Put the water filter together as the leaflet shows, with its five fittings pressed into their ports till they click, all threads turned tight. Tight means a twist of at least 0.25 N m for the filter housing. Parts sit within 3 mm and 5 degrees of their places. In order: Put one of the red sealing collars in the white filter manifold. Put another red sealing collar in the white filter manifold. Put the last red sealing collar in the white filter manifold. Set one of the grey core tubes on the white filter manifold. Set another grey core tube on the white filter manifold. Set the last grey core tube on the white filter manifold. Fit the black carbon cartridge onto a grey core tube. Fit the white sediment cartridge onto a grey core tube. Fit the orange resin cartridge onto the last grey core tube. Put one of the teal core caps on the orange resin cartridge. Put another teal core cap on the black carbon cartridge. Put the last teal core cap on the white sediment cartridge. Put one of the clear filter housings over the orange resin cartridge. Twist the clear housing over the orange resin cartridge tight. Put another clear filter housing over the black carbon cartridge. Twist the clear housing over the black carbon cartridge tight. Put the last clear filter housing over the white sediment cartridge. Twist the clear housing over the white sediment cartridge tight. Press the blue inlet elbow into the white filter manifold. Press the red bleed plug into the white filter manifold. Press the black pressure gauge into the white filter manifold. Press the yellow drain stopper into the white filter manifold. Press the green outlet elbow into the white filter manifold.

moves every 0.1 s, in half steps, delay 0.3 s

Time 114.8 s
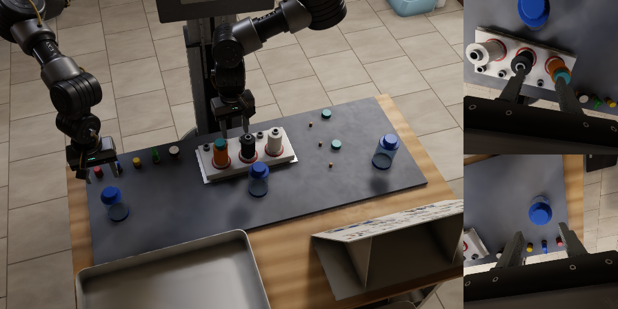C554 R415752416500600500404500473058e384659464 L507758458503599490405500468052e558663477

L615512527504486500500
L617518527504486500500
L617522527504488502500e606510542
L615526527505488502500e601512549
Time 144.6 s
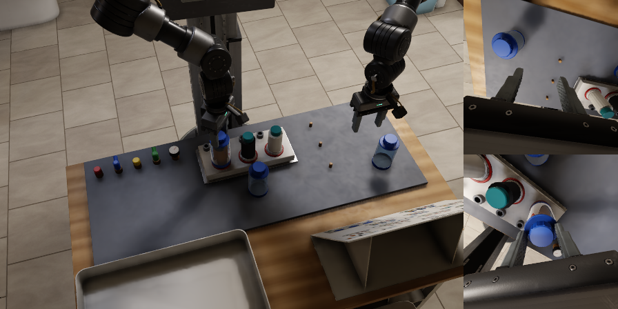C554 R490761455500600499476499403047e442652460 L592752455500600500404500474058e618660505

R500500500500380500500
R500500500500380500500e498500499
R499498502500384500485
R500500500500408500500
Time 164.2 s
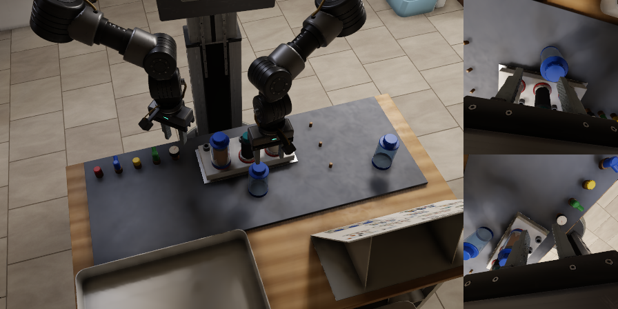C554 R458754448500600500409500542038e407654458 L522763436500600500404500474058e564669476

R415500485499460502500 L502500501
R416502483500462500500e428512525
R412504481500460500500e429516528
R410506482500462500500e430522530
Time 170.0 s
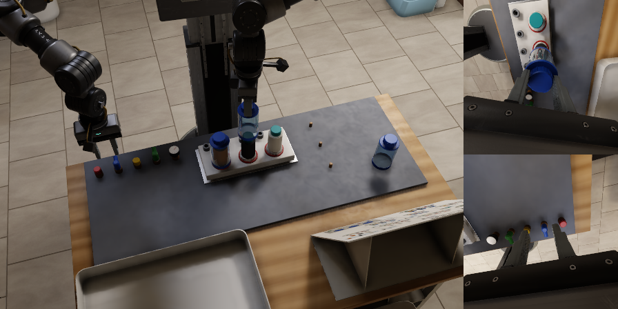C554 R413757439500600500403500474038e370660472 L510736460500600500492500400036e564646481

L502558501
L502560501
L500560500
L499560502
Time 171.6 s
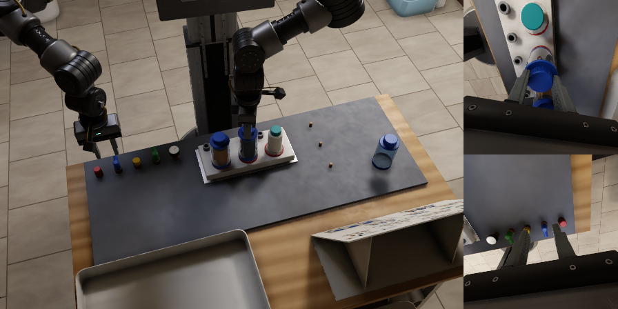C554 R413757439500600500403500474038e370660472 L510760460500600500489500401037e562663477

L500502500500620500500
L500502500500620500500
L500502500500620500500e482474505
L500502500500620500500
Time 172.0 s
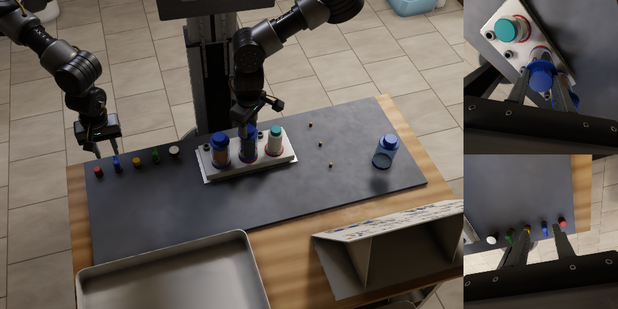C554 R413757439500600500403500474038e370660472 L510760460500600500434500425037e560660477

L500502500500620500500
L500502500500620500500e481474505
L502502501500620500500
L502502501500620500500e492490503
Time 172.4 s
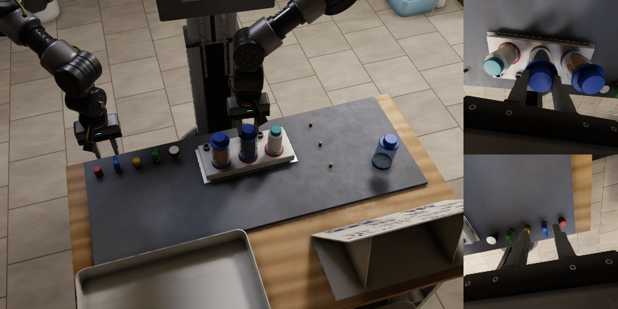C554 R413757439500600500403500474038e370660472 L510760460500600500400500495037e557655478

L502502501500620500500
L502502501500622500500e504504500
L502502501500620500500
L502502501500620500500e506508496
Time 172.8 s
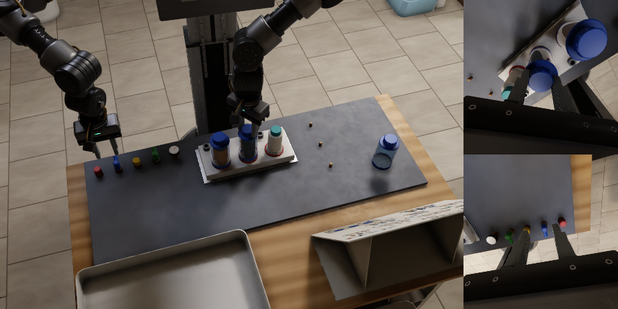C554 R413757439500600500403500474038e370660472 L510761460500600500427500568037e554651479

L502502501500620500500
L502502501500620500500e507508499
L502502501500620500500
L500502500500618500500e504506500
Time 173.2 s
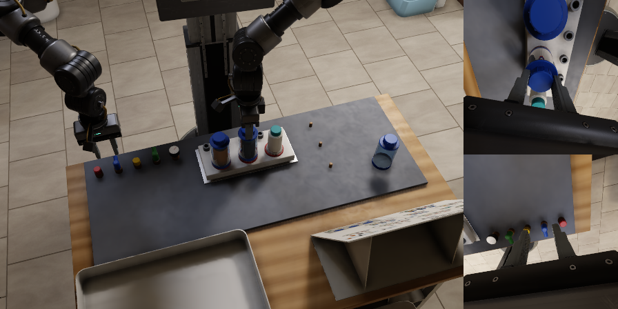C554 R413757439500600500403500474038e370660472 L510761460500600500509500600037e554651479

L500502500500616500500
L500502500500600500500
L500502500500576500500
L500502500500544500500
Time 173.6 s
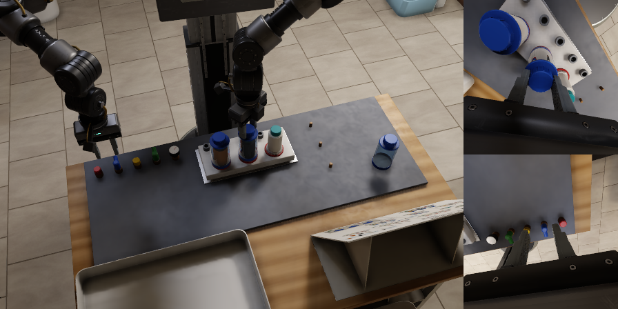C554 R413757439500600500403500474038e369660472 L510761460500600500571500570037e554651479

hold
hold
hold
L500502500500488500510
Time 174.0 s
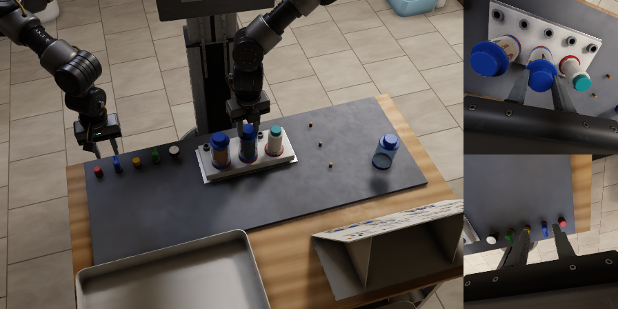C554 R413757439500600500403500474038e369660472 L510761460500600500595500532037e553649479

L501502498500474500500
L501502498500438500500
L501502498500406500500
L500500500500386500500
L502498501500380500500
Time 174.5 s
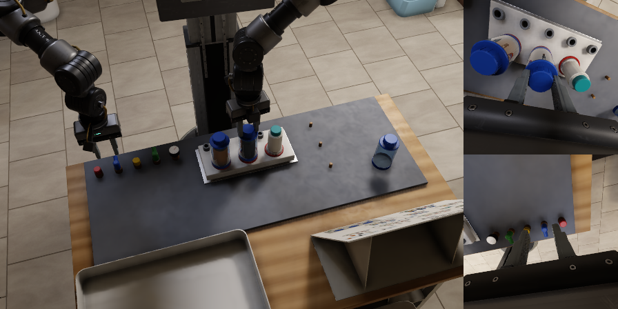C554 R413757439500600500403500474038e369660472 L510761460500600500591500542046e553651479

L502500501500380500500
L500500500500382500500
L499500502500382500500
L500500500500380500500e512522497
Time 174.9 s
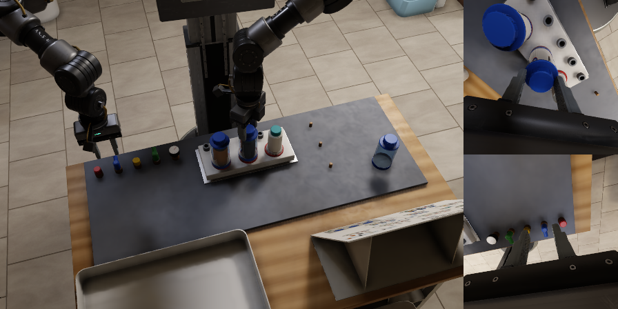C554 R413757439500600500403500474038e369660472 L510761460500600500547500588047e556655478

L500500500498382499500
L500500500498382499500
L499500502500382500500
L500500500500382500500
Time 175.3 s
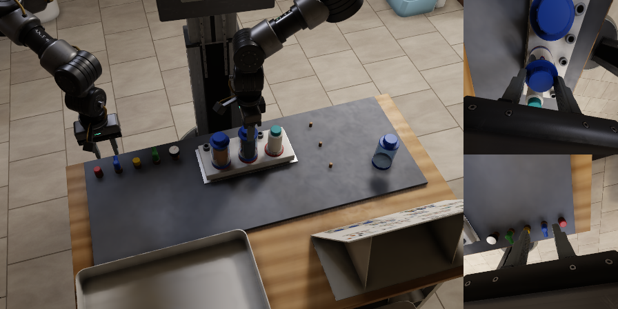C554 R413757439500600500403500474038e369660472 L510761460500600500461500592047e560661477

L500500500500380500500
L500500500500382500500e507520499
L500500500500382500500e500502500
L500500500500382500500
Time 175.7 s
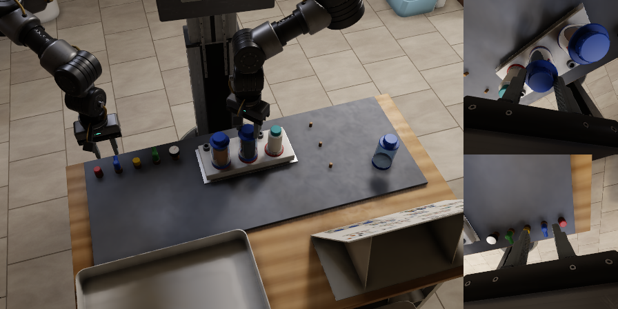C554 R413757439500600500403500474038e369660472 L510761460500600500407500536047e563666476

L500500500500380500500e498494499
L502500501500380500500e498494499
L502500501500382500500
L499502502500382500500e497500501
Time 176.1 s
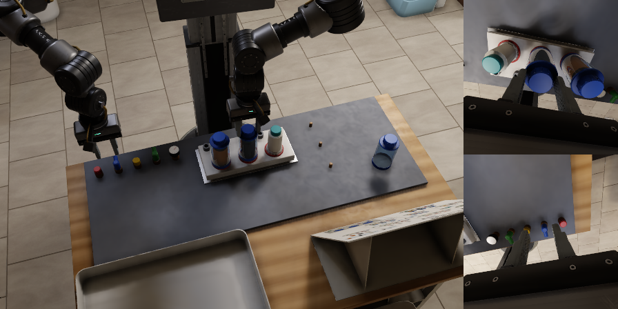C554 R413757439500600500403500474038e369660472 L510761460500600500409500459047e563667476

L500500500500382500500
L500498500500380500500e497492501
L499498502500380500500e498496499
L502500501500382500500
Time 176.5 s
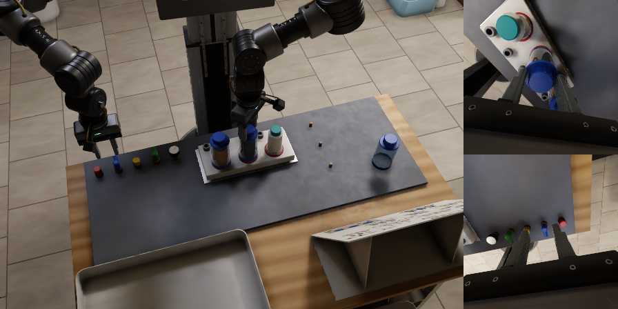C554 R413757439500600500403500474038e369660472 L510761460500600500465500406047e563667476

L500500500500380500500e500500500
L500500500500384500485
L500498500500410500500e500498500
L499500502502442501500
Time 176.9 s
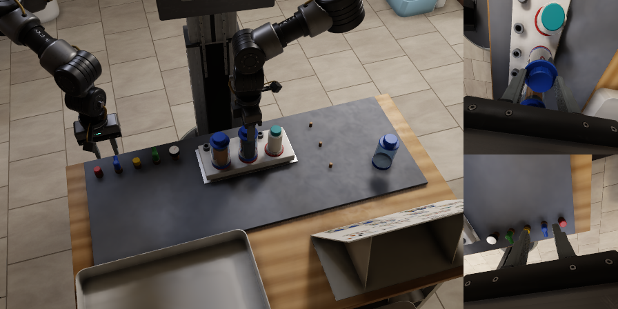C554 R413757439500600500403500474038e370660472 L510761460500600500543500410047e563667476

L500500500500478500500
L500500500500510500500
L500500500500554500500
L500500500500590500494
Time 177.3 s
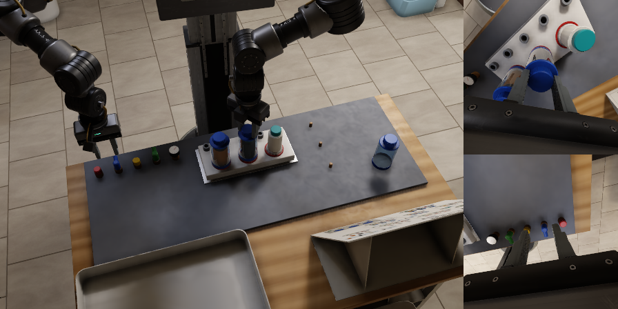C554 R413757439500600500403500474038e370659472 L510761460500600500582500443037e563667476

L500500500500612500500e490474502
L500500500500616500500
L502500501500618500500
L502500501500618500500e488474503
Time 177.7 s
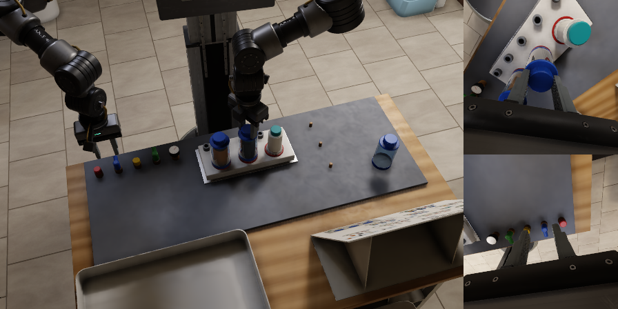C554 R413757439500600500403500474038e370660472 L510761460500600500555500417037e562665476

L500500500500618500500
L500500500500618500500
L500500500500618500500e481474505
L500500500500618500500
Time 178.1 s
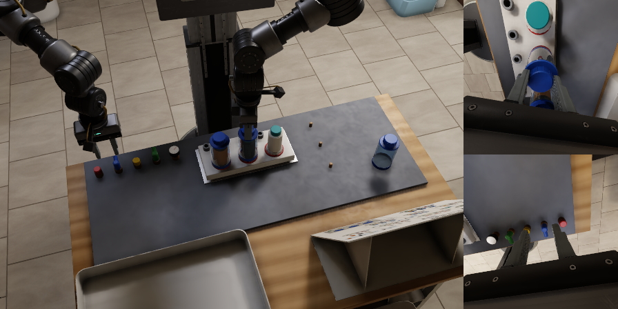C554 R413757439500600500403500474038e370660472 L510761460500600500489500401037e561661477

L500500500500616500500
L501500498498616499500
L501500498498618499500e478472506
L501500498498618499500e488486503
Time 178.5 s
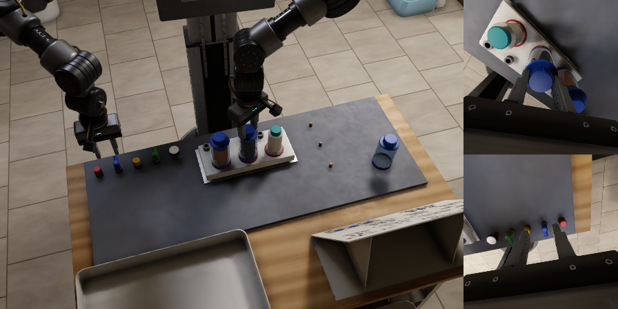C554 R413757439500600500403500474038e369660472 L510761460500600500416500445037e557655478

L501500498498618499500
L501500498500618500500e503504499
L500500500500616500500
L500500500500618500500e501502498
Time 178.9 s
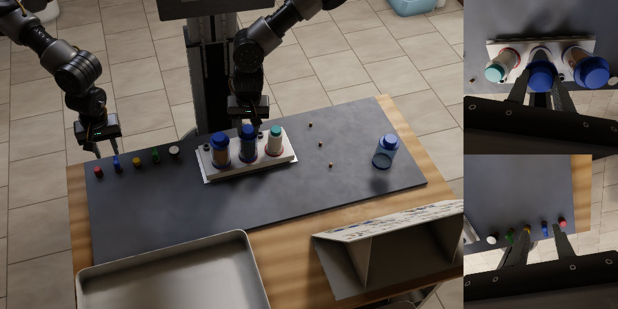C554 R413757439500600500403500474038e369660472 L510761460500600500401500511037e554652479

L500500500500618500500
L500500500500618500500e504504500
L500500500500618500500
L500500500500618500500e505506498
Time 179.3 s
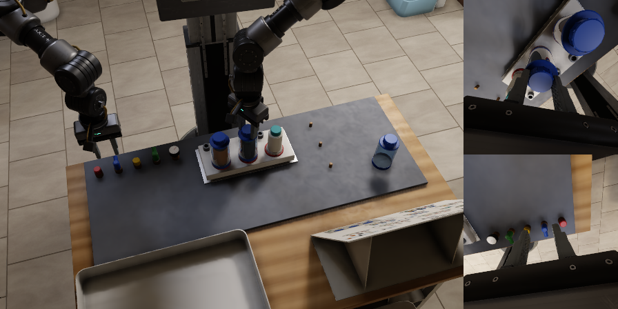C554 R413757439500600500403500474038e370660472 L510761460500600500445500584037e554652479

L500500500500618500500
L500500500500618500500e500500500
L500500500500616500500e502502501
L500500500500614500500
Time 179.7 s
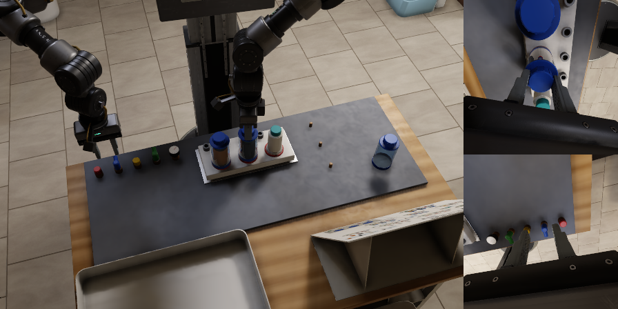C554 R413757439500600500403500474038e370660472 L510761460500600500521500598037e554652478

L500500500500598500500
L500500500500576500500
L500500500500542500500
hold
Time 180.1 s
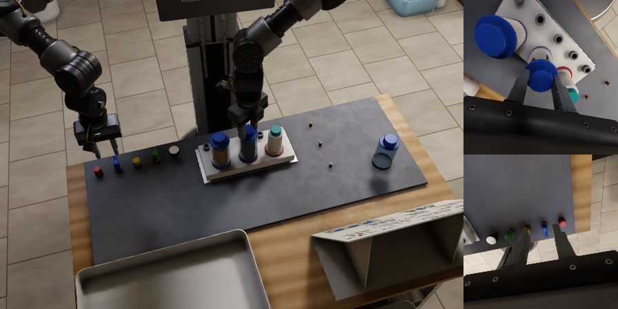C554 R413757439500600500403500474038e369660472 L510761460500600500578500563037e554652479

hold
hold
L500500500500490500510
L500500500500476500500
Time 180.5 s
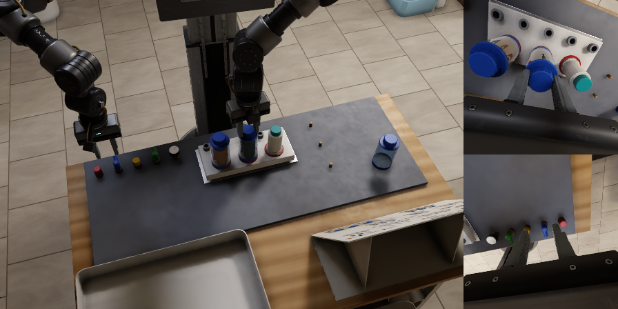C554 R413757439500600500403500474038e369660472 L510762460500600500595500533037e552650479

L500500500500440500500
L500500500500408500500
L500500500500388500500
L500500500500382500500
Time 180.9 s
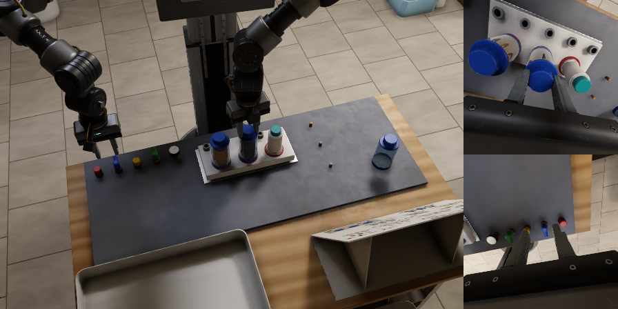C554 R413757439500600500403500474038e369660472 L510761460500600500591500542037e553651479

L500500500500380500500
L502500501500380500500
L502500501500380500500e515522496
L500502500500382500500
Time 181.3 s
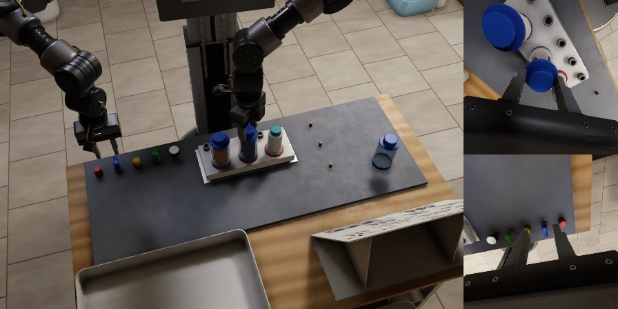C554 R413757439500600500403500474038e369660472 L510761460500600500548500588047e556655478

L500500500500380500500
L499502502500382500500
L500500500498380499500
L500500500498382499500
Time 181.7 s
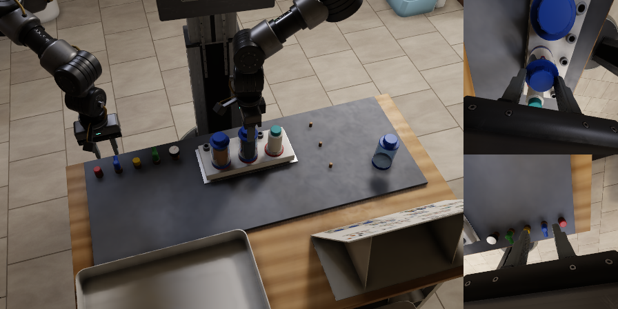C554 R413757439500600500403500474038e370660472 L510761460500600500470500595047e559660477

L500498500500382500500e509520500
L499500502500382500500
L500500500500380500500e500502500
L500498500500382500500
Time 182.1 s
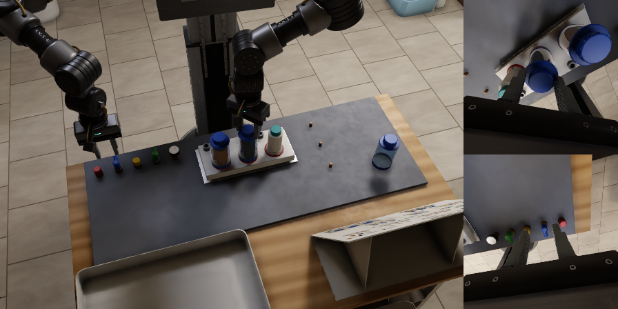C554 R413757439500600500403500474038e370660472 L510762460500600500407500536047e563666476

L502500501500382500500e500500500
L501502503500382500500e498498499
L500500500500380500500
L500498500500380500500e497494501
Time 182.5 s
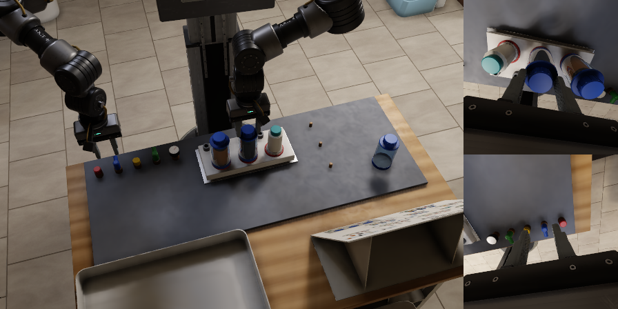C554 R413757439500600500403500474038e369660472 L510761460500600500405500468047e563667476

L500502500500380500500
L500498500500380500500e500500500
L499498502500382500500e498496499
L502500501500382500500
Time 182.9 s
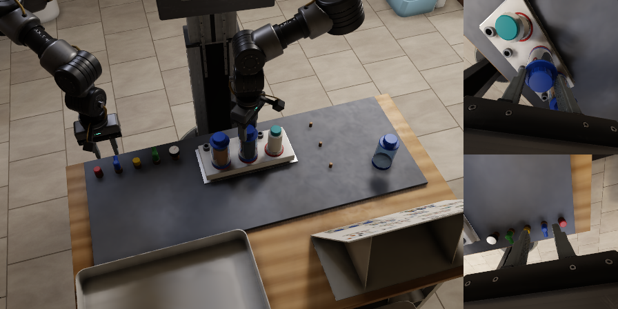C554 R413757439500600500403500474038e370660472 L510762460500600500456500410047e563668476

L502502501500382500500e500500500
L500500500500384500485e500496500
L500498500500410500500
L499500502500440500500
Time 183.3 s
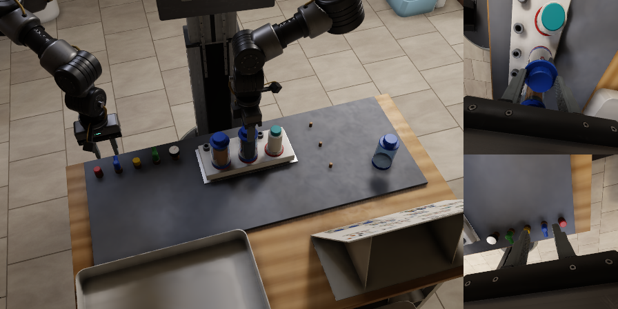C554 R413757439500600500403500474038e370660472 L510762460500600500542500409047e563668476

L500500500500476500500
L500500500500510500500
L500500500500554500500
L500500500500592500494e493478501
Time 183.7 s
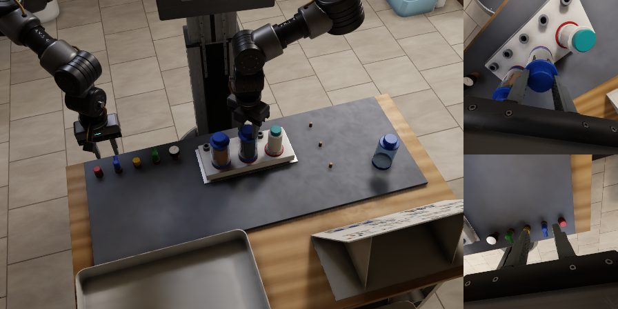C554 R413757439500600500403500474038e370660472 L510762460500600500583500445037e563668476

L500500500500612500500
L500500500500616500500
L500500500500618500500e488472503
L500500500500618500500
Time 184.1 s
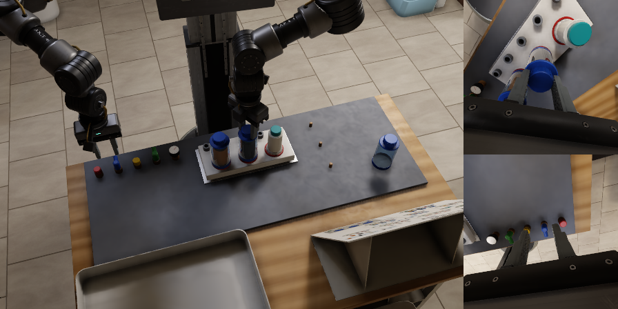C554 R413757439500600500403500474038e370659472 L510762460500600500563500422037e563667476

L500500500500618500500
L500500500500618500500e485474504
L500500500500618500500
L500500500500618500500
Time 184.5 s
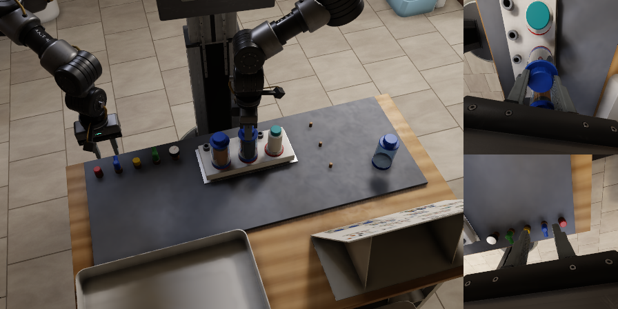C554 R413757439500600500403500474038e370660472 L510762460500600500480500402037e560660477

L500500500500618500500e481472505
L500500500500618500500
L500500500500618500500
L500500500498618499500e493492501
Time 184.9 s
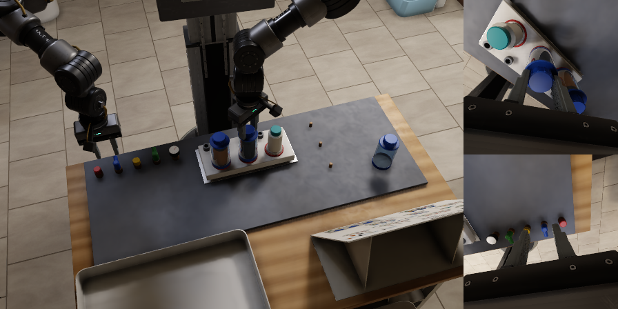C554 R413757439500600500403500474038e369660472 L510762460500600500422500437037e558657478

L500500500498616499500
L500500500500616500500e500502500
L500500500500618500500
L500500500500618500500e504504500
